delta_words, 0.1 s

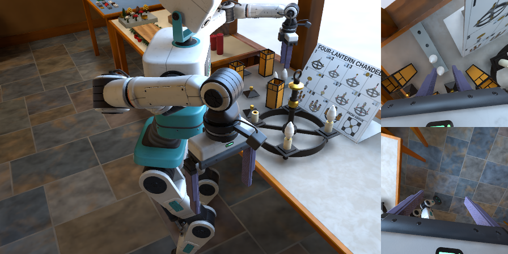R 40 557 519, 0 100 0, -85 0 -53, 128. L 431 767 1564, -1 100 -1, 11 -1 -99, 48. Base. Camera 1701, -3 59 81, 100 5 0

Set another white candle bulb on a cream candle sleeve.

R right 0 L right 17 down 22 away 36 tipaway 1 ccw 16 tipright 1 B500500500
